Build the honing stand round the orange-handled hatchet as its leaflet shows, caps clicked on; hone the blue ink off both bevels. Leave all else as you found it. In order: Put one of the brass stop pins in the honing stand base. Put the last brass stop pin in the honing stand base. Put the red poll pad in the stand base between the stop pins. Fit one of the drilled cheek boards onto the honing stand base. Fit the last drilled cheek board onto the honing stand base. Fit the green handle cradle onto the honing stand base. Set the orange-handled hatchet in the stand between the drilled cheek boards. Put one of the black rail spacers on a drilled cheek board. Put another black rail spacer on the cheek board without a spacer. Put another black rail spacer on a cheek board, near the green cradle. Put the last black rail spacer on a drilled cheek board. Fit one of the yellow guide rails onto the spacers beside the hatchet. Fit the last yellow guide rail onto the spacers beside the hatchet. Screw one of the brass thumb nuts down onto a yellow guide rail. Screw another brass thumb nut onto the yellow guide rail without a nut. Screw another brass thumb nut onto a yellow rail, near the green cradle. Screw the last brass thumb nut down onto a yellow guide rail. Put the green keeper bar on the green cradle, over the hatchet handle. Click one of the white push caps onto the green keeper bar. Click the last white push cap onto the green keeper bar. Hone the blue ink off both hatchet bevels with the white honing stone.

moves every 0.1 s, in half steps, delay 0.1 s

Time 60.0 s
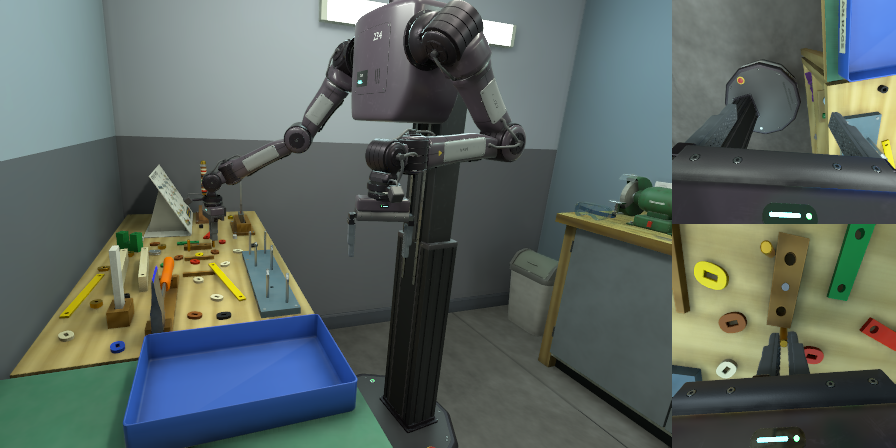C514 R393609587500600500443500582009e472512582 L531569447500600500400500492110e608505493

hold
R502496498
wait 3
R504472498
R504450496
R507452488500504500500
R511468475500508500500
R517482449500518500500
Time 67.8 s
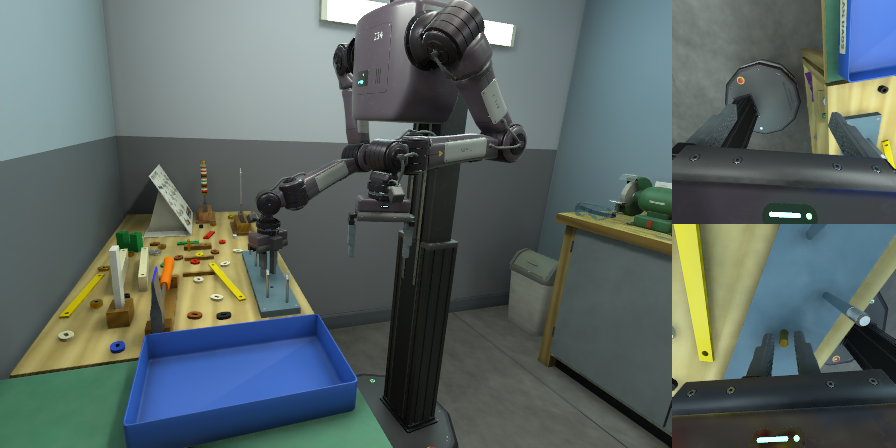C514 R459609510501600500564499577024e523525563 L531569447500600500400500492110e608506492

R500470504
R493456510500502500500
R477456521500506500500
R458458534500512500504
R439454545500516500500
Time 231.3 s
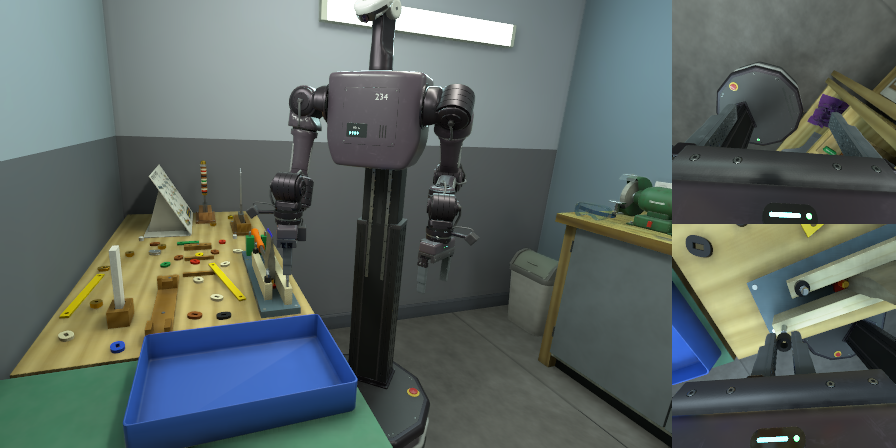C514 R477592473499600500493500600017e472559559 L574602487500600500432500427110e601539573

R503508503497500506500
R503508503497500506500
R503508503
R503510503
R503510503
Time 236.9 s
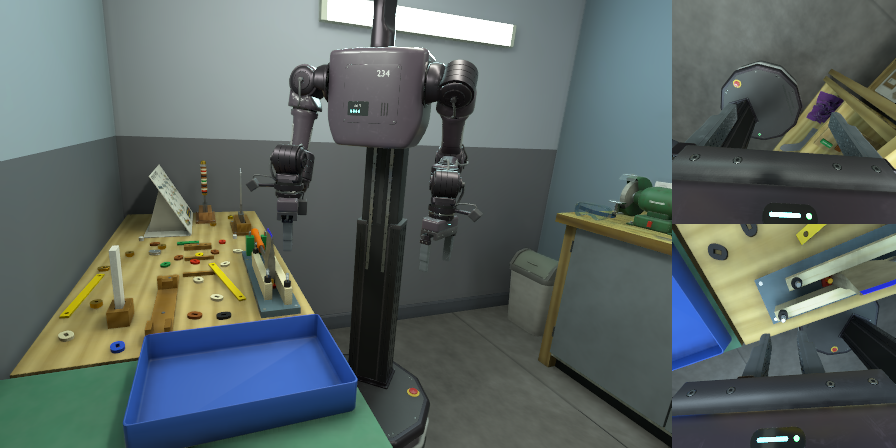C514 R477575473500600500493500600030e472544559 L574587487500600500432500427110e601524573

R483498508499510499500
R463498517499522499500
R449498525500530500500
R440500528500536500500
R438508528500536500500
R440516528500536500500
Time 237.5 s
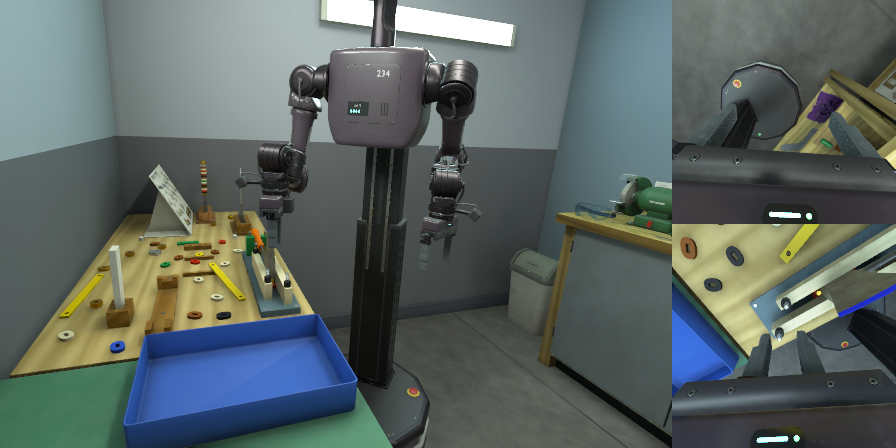C514 R465576478501600500518500598030e469544565 L574587487500600500432500427110e601524573

R450524524500536500500
R460532520499538501500
R466540517500538503500
R465548518501536501500
R463550517500536500500
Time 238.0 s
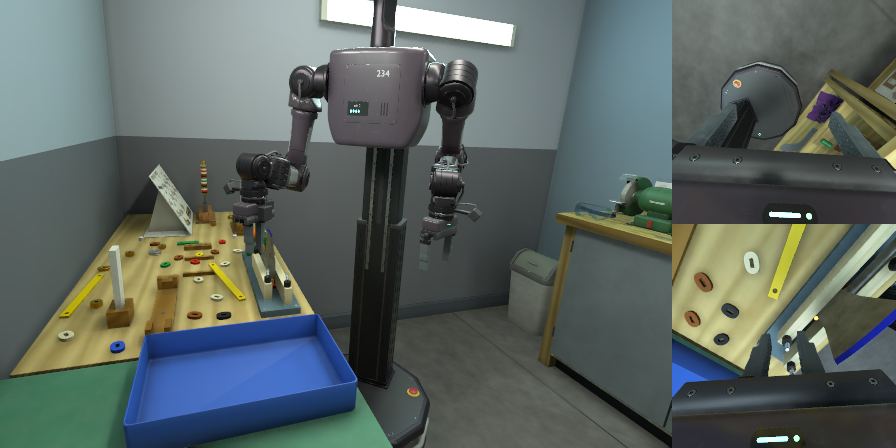C514 R451586484500600500554500584030e471544569 L574587487500600500432500427110e601524573

R465552518500536500500
R465552518500536500500
R466548517499534501500
R473538513499528501500
R482528510500520500500
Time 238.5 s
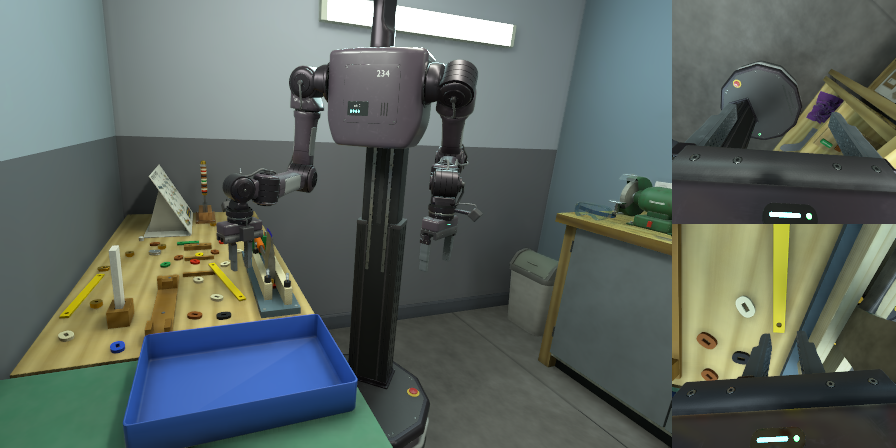C514 R442600488501600500578500562030e478545567 L574587487500600500432500427110e601524573

R491514506500510500500
hold
hold
hold
hold
R500524500500500503500
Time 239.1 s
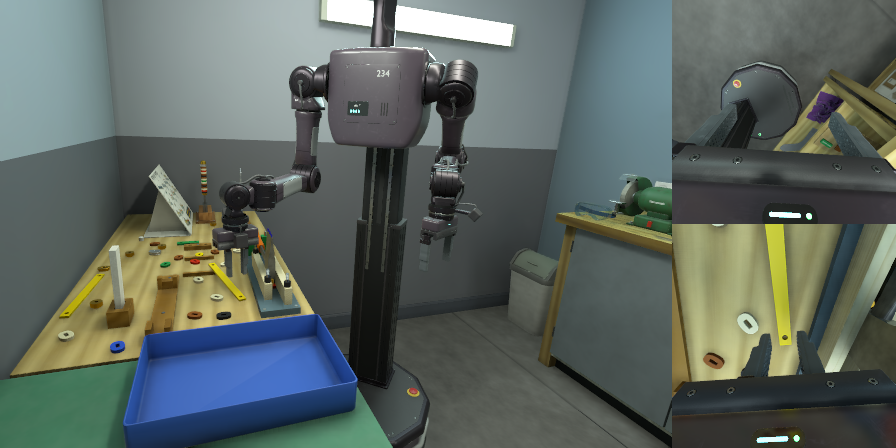C514 R441602489501600500581500559030e479545567 L574587487500600500432500427110e601524573

R500550500
R501550501
R501538501
R500532503
R500530503
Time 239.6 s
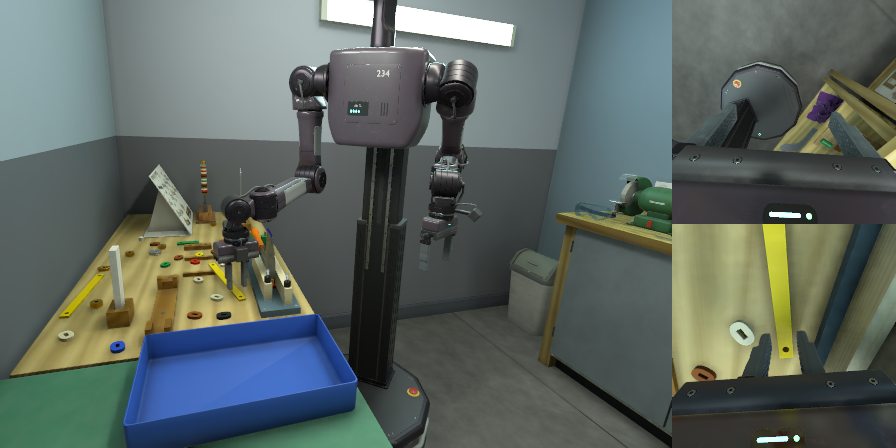C514 R441614489500600500581500559030e485544563 L574587487500600500432500427110e601524573

R501518501
hold
hold
R501498501500500500470
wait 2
R499498501
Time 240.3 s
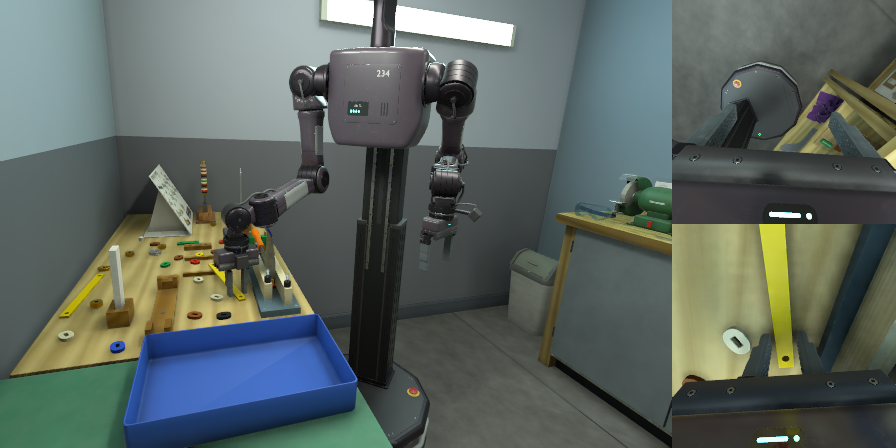C514 R441616489500600500581500559030e486544562 L574587487500600500432500427110e601524573

hold
hold
hold
hold
R503472500
R504442499500502500500
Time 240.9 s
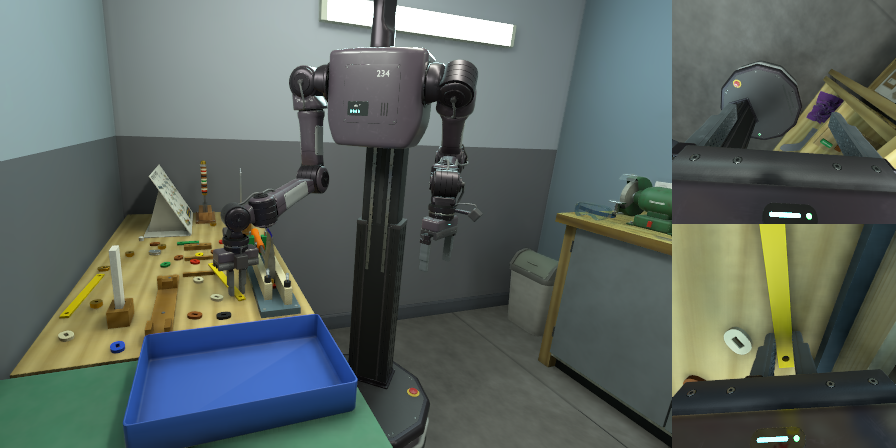C514 R441615489500600500581500559019e485544563 L574587487500600500432500427110e601524573

R511426497500510500500
R523420494499518499500
R528418492496522499500
R533424490494522497500
R535446487497520497500
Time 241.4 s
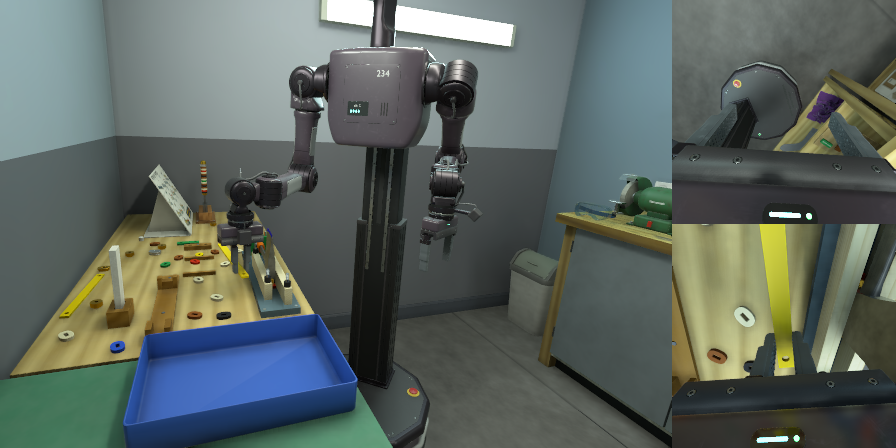C514 R446594487500600497588502547019e473544569 L574587487500600500432500427110e601524573

R537466486497518497500
R538484485496514499500
R537494486497512500500
R523498492
R507500499
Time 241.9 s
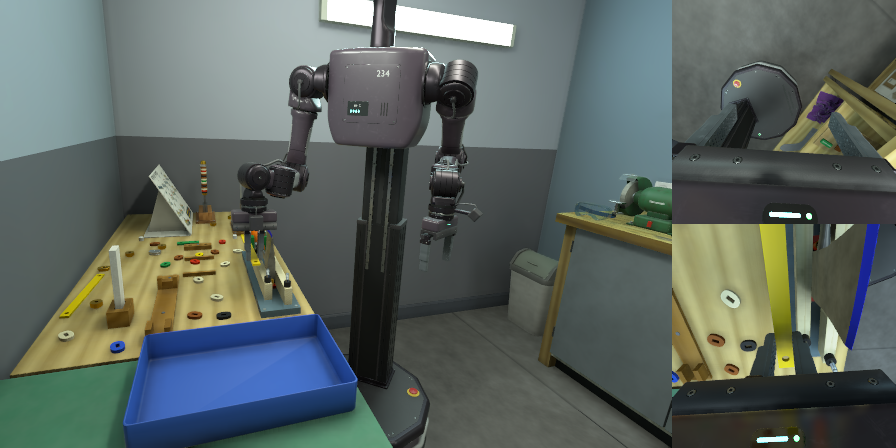C514 R456588482501600495594501534019e469544568 L574587487500600500432500427110e601524573

hold
hold
hold
R506500503
R510502504
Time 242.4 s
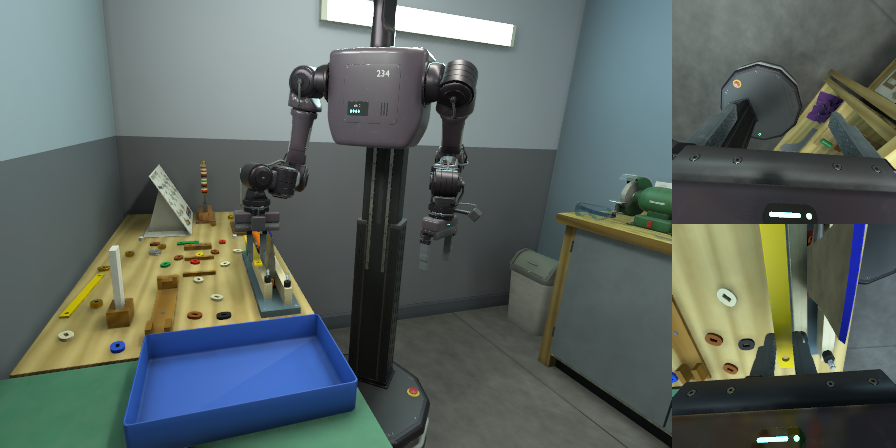C514 R456588482501600495594501534019e470544568 L574587487500600500432500427110e601524573

R511504506
R511502506
R511502506
R508504506
R510504504
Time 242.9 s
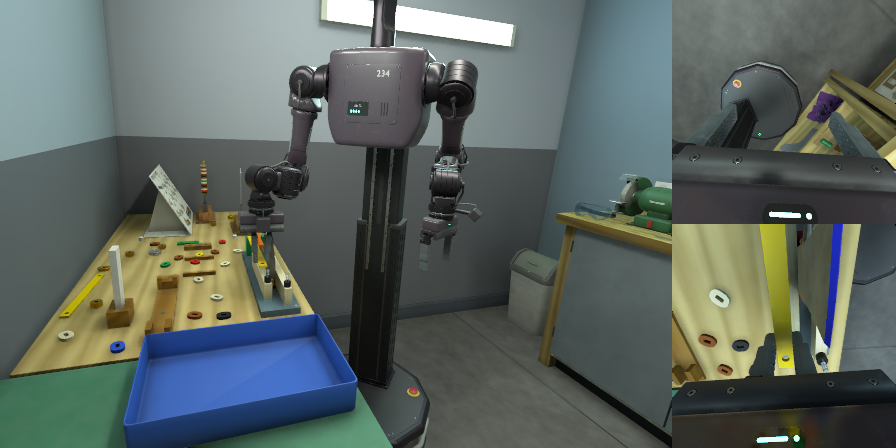C514 R459590484501600495594501534019e470544569 L574587487500600500432500427110e601524573

R510502504500500497500
R511502506
R511504506
R510504504
R506506503
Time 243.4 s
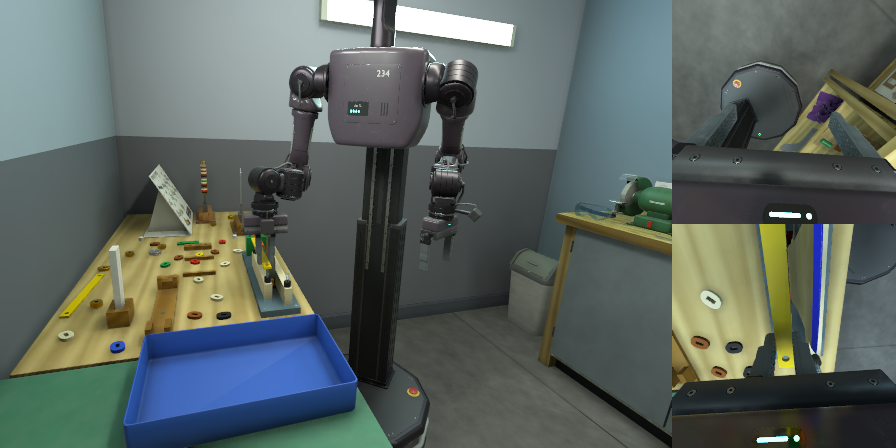C514 R462591484502600495594500534019e472544570 L574587487500600500432500427110e601524573

R501510501
R499510501501500496500
R497508500503500492500
R497508500504500490500
R499508501504498490500
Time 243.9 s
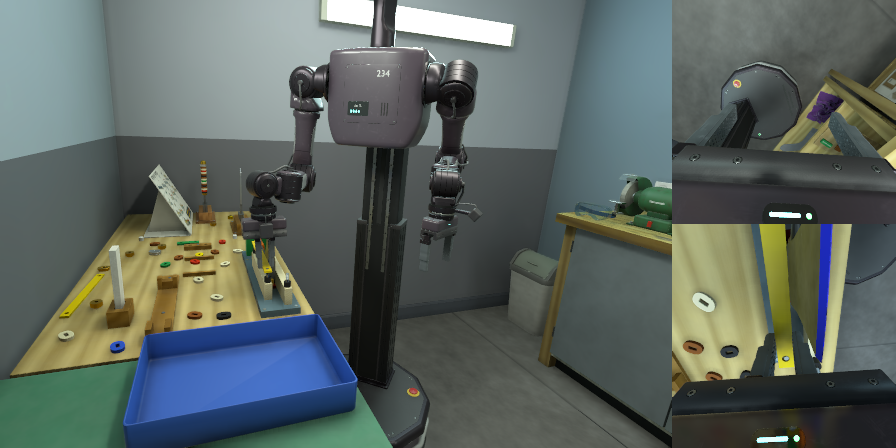C514 R462594484508600497594494534019e477545568 L574587487500600500432500427110e601524573

R499510501
R499510501
R499508501
R499508501499500501500
R500510503496500510500
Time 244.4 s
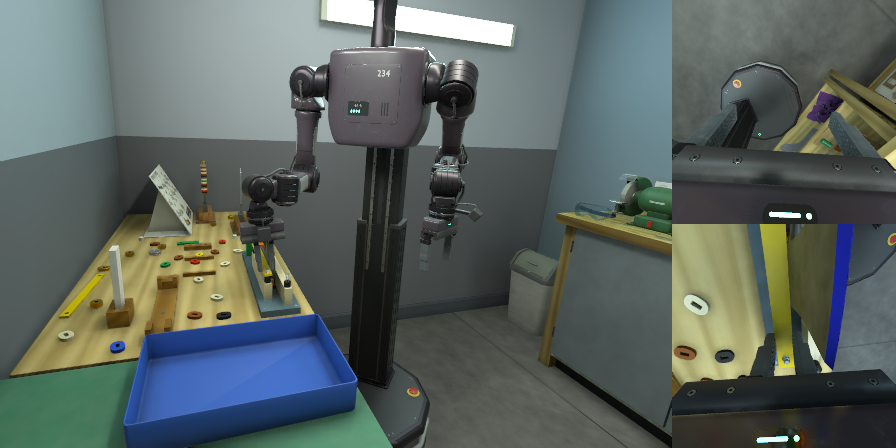C514 R462595484509600498594492534019e479545566 L574587487500600500432500427110e601524573

R499500501500500500500
R499500501
hold
hold
hold
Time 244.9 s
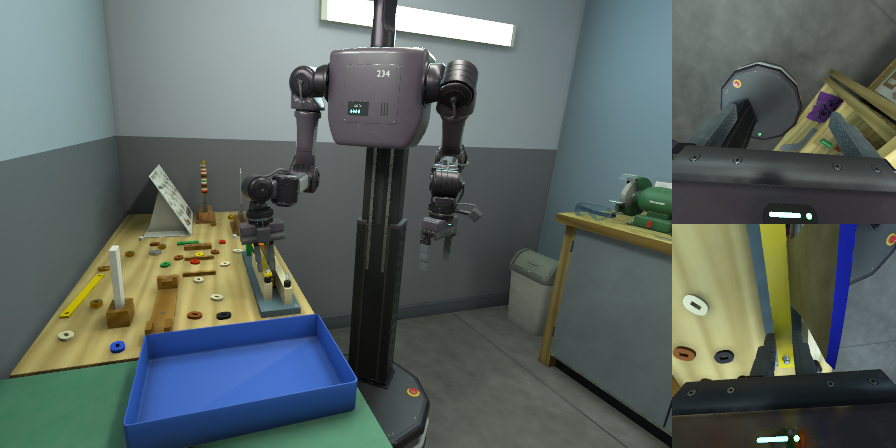C514 R462596484511599498594491534019e479545566 L574587487500600500432500427110e601524573

hold
R499482501
R499466501
R490466499499500504500
R482476496497500508500
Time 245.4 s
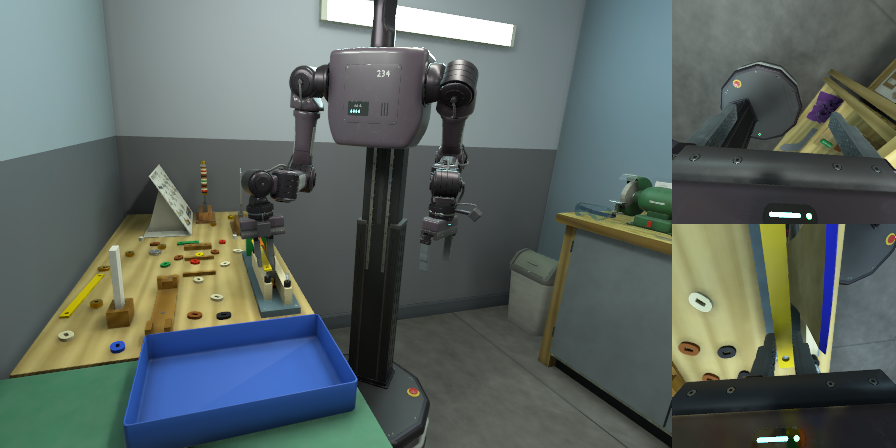C514 R461590484509600497594492534019e474544567 L574587487500600500432500427110e601524573

R477484494494500511500
R476488493496498513500
R484494496
hold
hold
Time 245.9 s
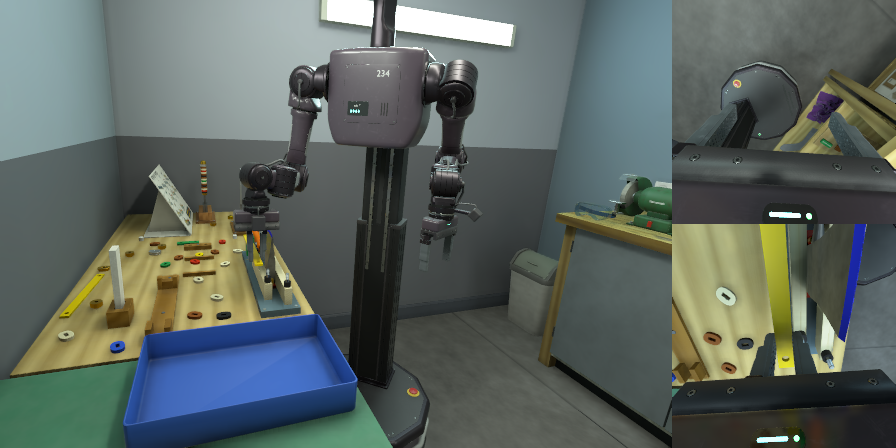C514 R456588482502600495594500535019e470544567 L574587487500600500432500427110e601524573

R500498503499502501500
hold
R501498504500500500500
R503500503
R506502503
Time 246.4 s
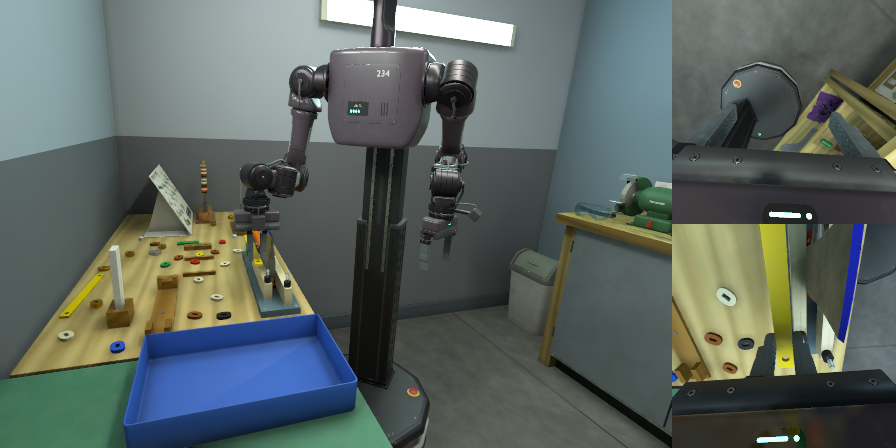C514 R456588482501600495594501534019e470544568 L574587487500600500432500427110e601524573

R508502503
R510502504
R511504506
R511504506
R510502504
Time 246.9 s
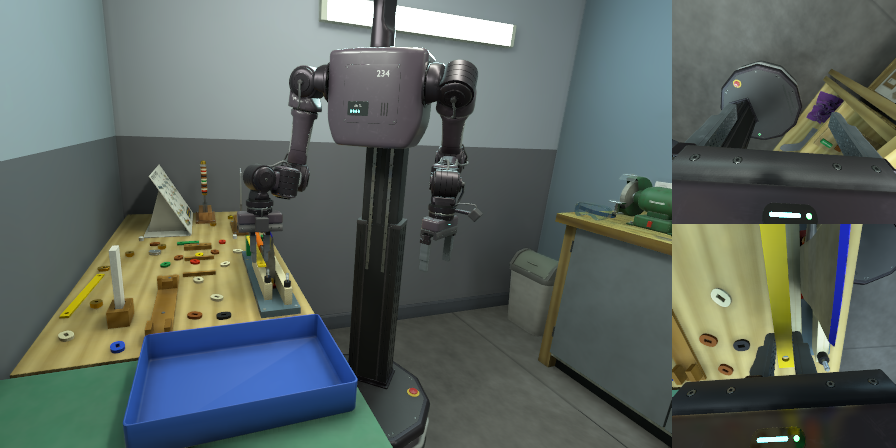C514 R459589483501600495594501534019e471544569 L574587487500600500432500427110e601524573

R510502504
R511504506
R511504506
R510504504
R510504504
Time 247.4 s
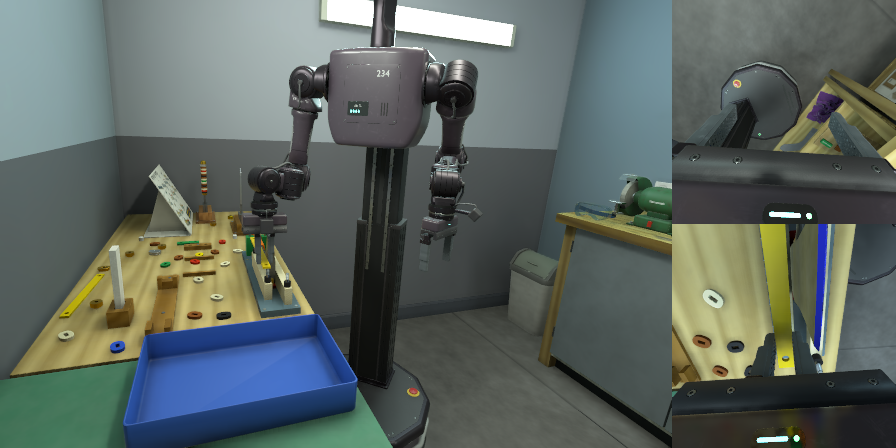C514 R461590484501600495594501534019e471544570 L574587487500600500432500427110e601524573

R507506504
R503508503
R500510503499500504500
R503508503497500508500
R503508503496500510500
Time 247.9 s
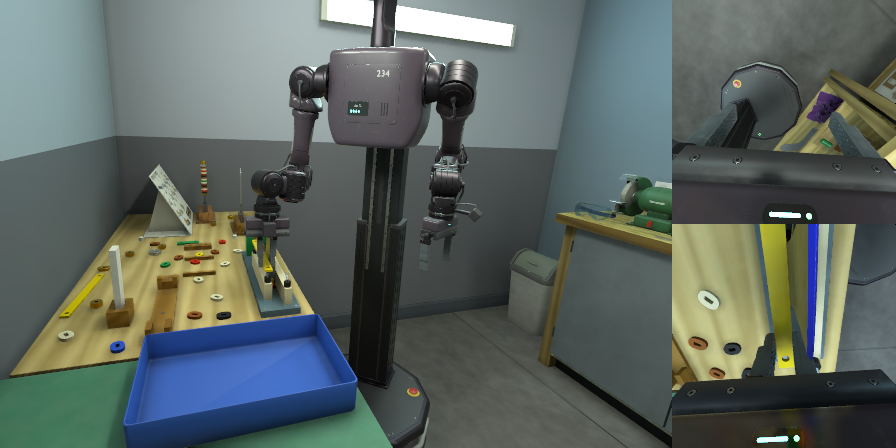C514 R462593484497600493594505534019e472544571 L574587487500600500432500427110e601524573

R504508504496500510500
R504510504
R506510503
R506510503
R506514503
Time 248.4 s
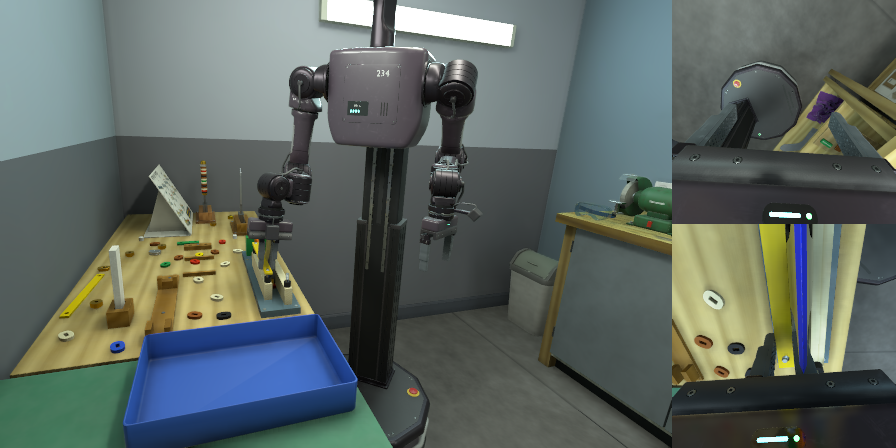C514 R462594484493599491594509533019e472544572 L574587487500600500432500427110e601524573

R501498501500500500500
R501498501
hold
hold
hold
hold
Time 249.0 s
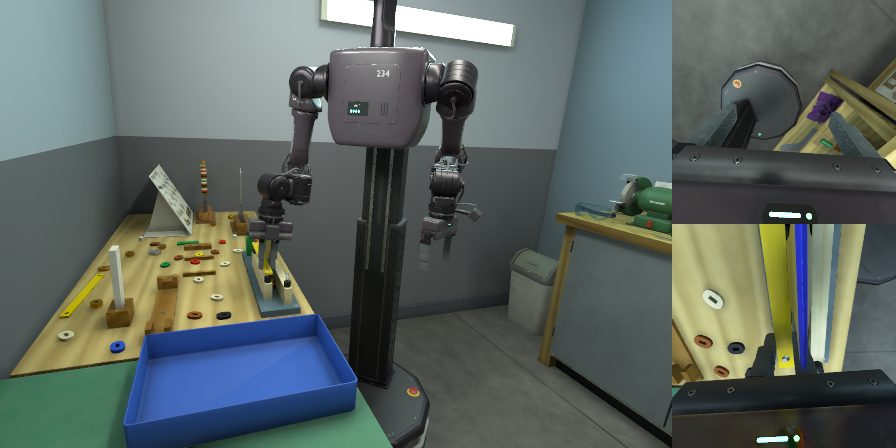C514 R462594484493599492594509533019e472544572 L574587487500600500432500427110e601524573

R500500503
R500502503
R500504503
R501506501
hold
R500504503
hold
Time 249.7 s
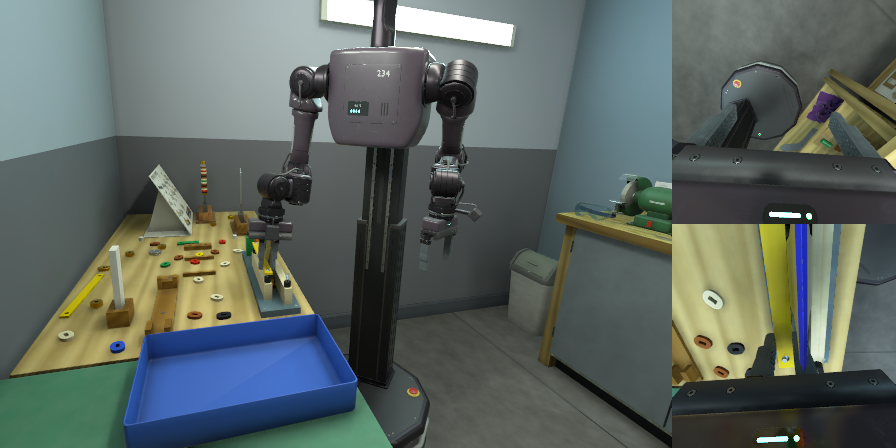C514 R462594484493599492594509533019e472544572 L574587487500600500432500427110e601524573

R501504501
R503506503
R501504501
hold
R501504499
R500504500
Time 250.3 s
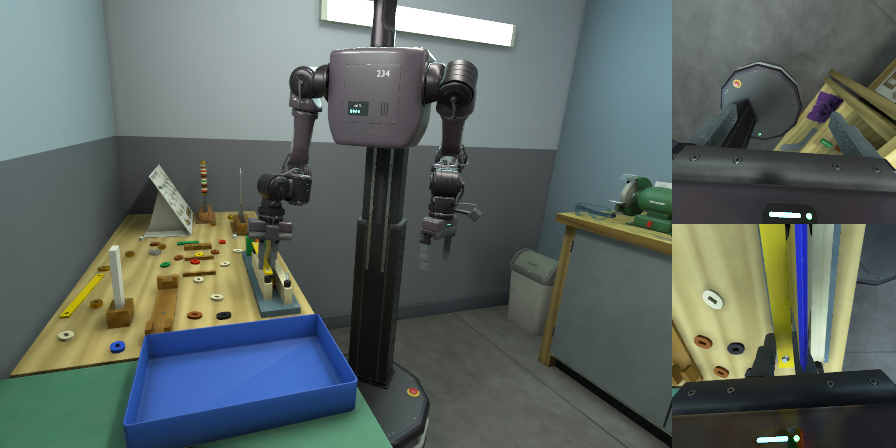C514 R462594484493599492594509533019e472544572 L574587487500600500432500427110e601524573

R499504501
hold
R497504503
R499504504
R500504506
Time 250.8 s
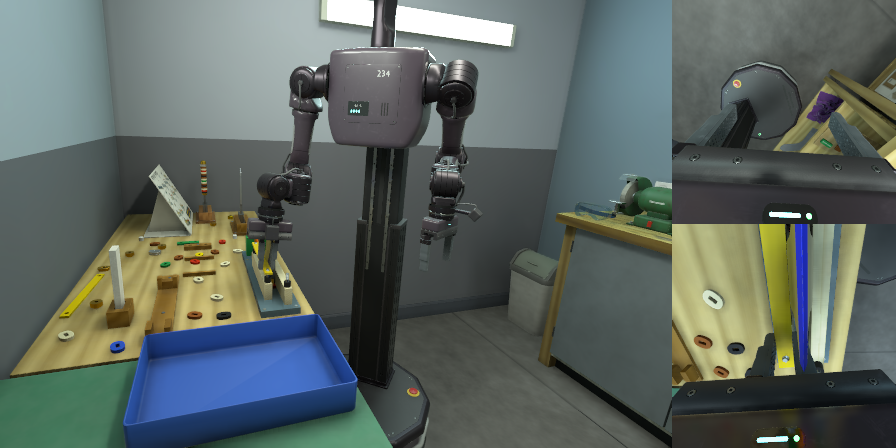C514 R462594484493599492594509533019e472544572 L574587487500600500432500427110e601524573

hold
R500506506
R501506507
R503504506
R504504504
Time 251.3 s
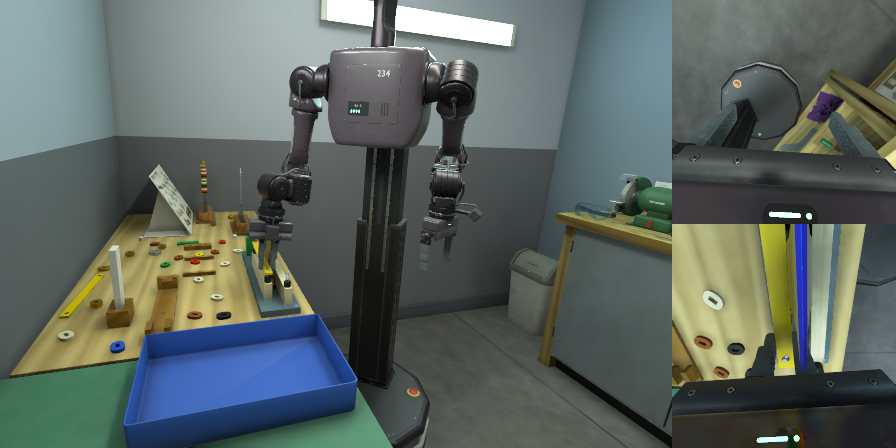C514 R462594484493599492594509533019e471544572 L574587487500600500432500427110e601524573

R506506506
R507504504
R507504501
hold
R507504499
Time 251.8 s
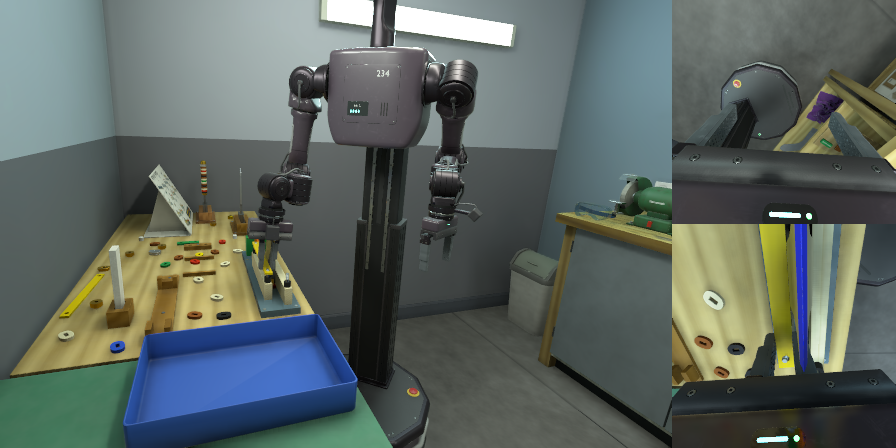C514 R462594484493599492594510533019e471544572 L574587487500600500432500427110e601524573

hold
R506504497
R506504497
R504504496
R501504496
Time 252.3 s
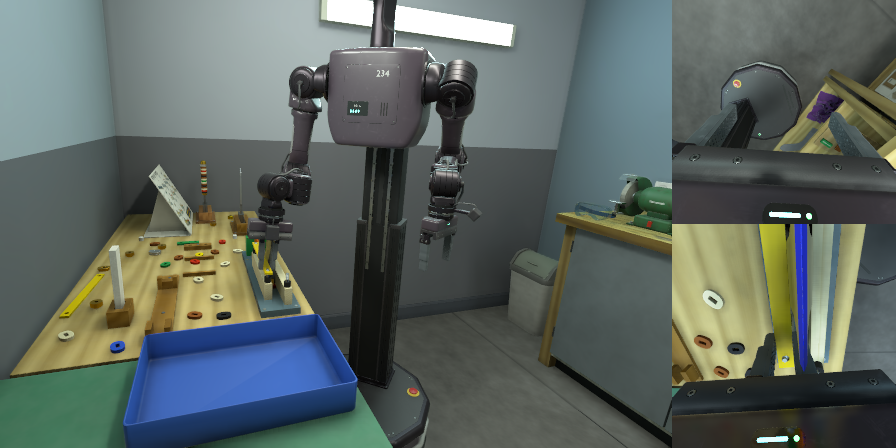C514 R462594484493599492594509533019e471544571 L574587487500600500432500427110e601524573

hold
R499504496
hold
R497502497
R496502499
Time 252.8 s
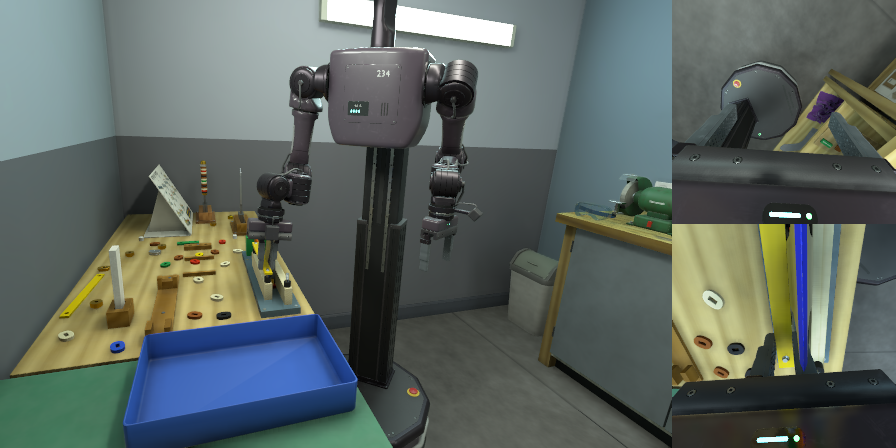C514 R462594484494599492594509533019e472544571 L574587487500600500432500427110e601524573

R497504500
R501504499
hold
R500504500499502501500
R500506500
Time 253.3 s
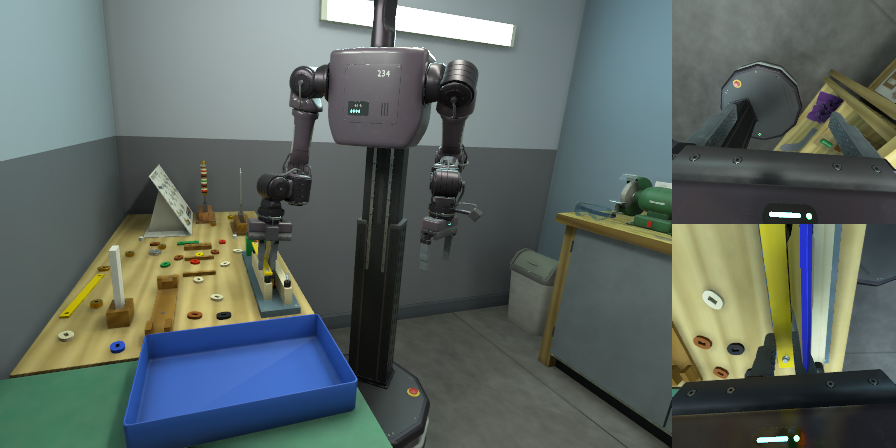C514 R462595484493599492594509533019e472544571 L574587487500600500432500427110e601524573

hold
R499506501500500500500
hold
R500506503500498500500
R501504501
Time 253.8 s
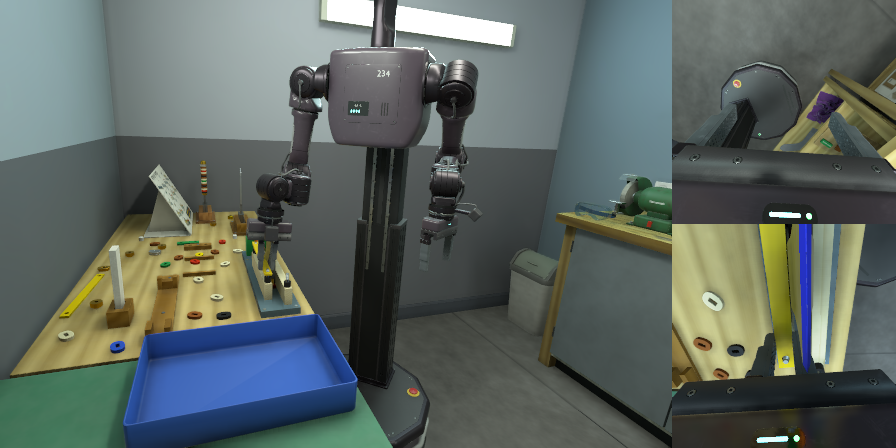C514 R462595484494600494594508533019e471544571 L574587487500600500432500427110e601524573

hold
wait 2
R499504501
hold
R501504501
hold
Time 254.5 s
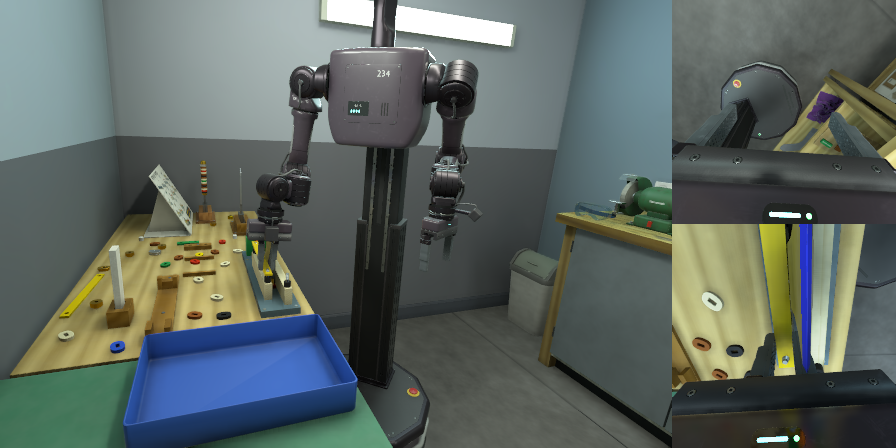C514 R462595484494600494594508534019e471544571 L574587487500600500432500427110e601524573

R499502499
hold
R499504499
R499504501
hold
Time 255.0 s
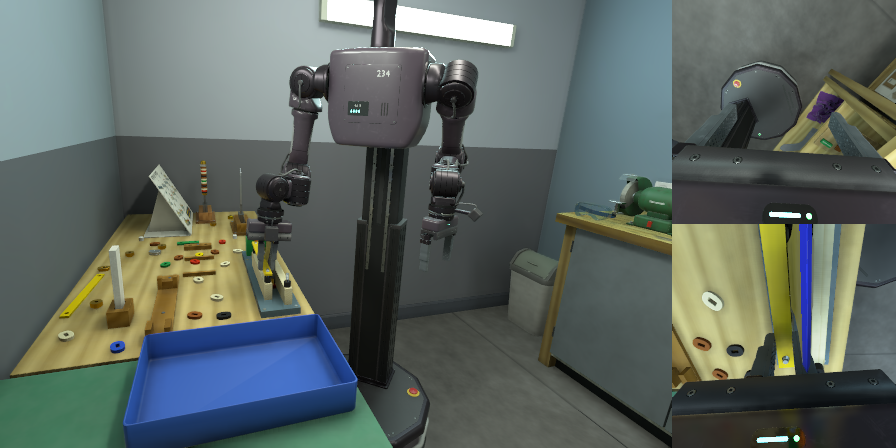C514 R462595484494600494594508534019e471544571 L574587487500600500432500427110e601524573

R497504503
hold
R500502506
R500504506497500500500
R501504504
R503504506
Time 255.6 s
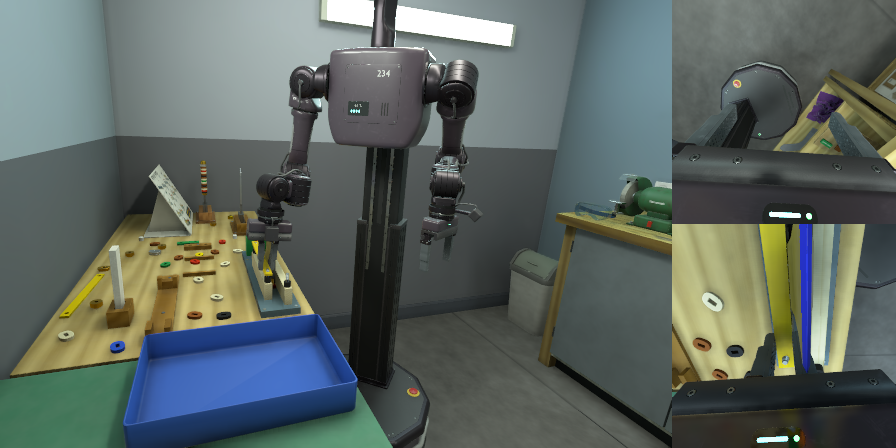C514 R462595485494600494594508534019e470544571 L574587487500600500432500427110e601524573

hold
R503504503
hold
R504504501
R506504500
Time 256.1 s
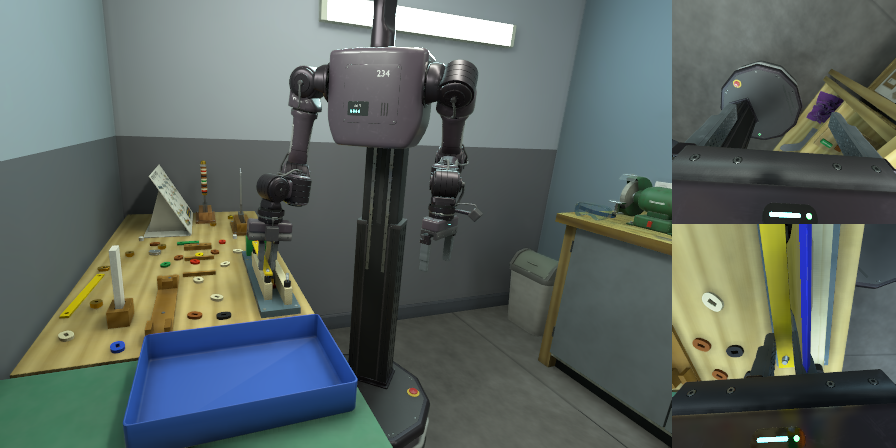C514 R462595485493600494594508534019e470544571 L574587487500600500432500427110e601524573

R504504499
R504504496
hold
R501504496
hold
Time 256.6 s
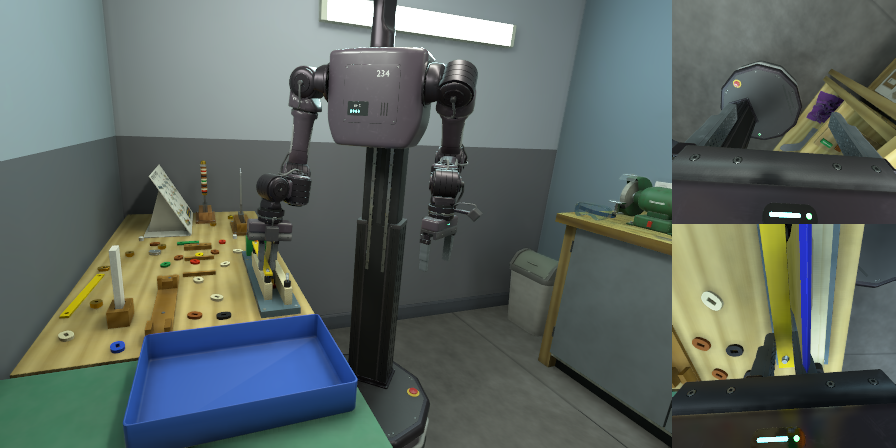C514 R462595484494600494594508534019e471544571 L574587487500600500432500427110e601524573

R499504496
R496502496
hold
R496502499
hold
